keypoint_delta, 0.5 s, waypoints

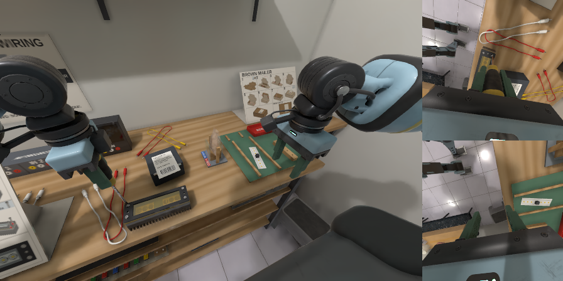R 195 282 248, 0 100 0, -35 0 93, 55. L -246 272 199, 1 100 0, -45 1 89, 29. Base. Head -21 39. Camera 473, 0 63 77, 100 0 0

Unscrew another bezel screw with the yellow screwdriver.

R500500500 L502500502535500471465501528 B500500500
